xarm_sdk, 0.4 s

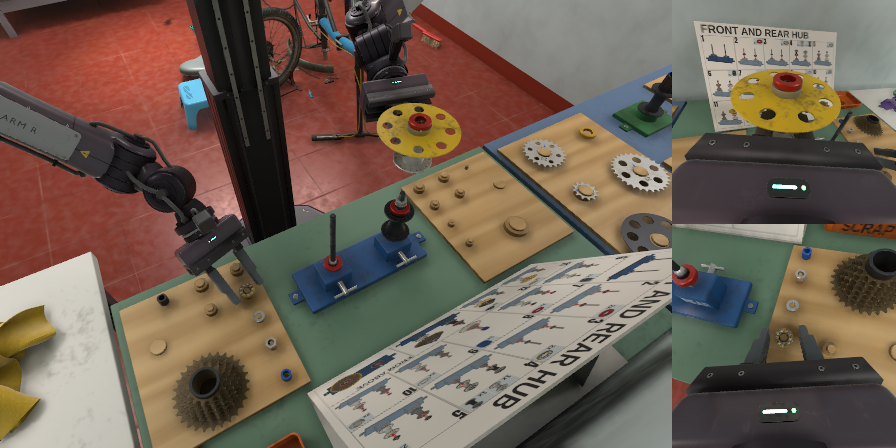R 380 -192 33, 66 22 -72, 31 -95 0, 41. L 398 120 241, 94 -25 -21, -26 -97 0, 24. Base. Camera 746 -216 653, -53 30 -80, 49 87 0
right.set_servo_cartesian([379.8, -191.6, 32.6, 179.9, -43.8, 18.3])
right.set_gripper_position(320)
left.set_servo_cartesian([397.6, 120.1, 241.0, 179.5, -77.8, -14.4])
left.set_gripper_position(182)
base.move(0.0, 0.0, 0.0)

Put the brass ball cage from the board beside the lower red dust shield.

right.set_servo_cartesian([379.8, -191.6, 32.7, 179.9, -43.9, 18.3])
right.set_gripper_position(11)
left.set_servo_cartesian([397.8, 120.0, 241.3, 179.5, -77.9, -14.4])
left.set_gripper_position(2)
base.move(-0.2, 0.2, 0.0)
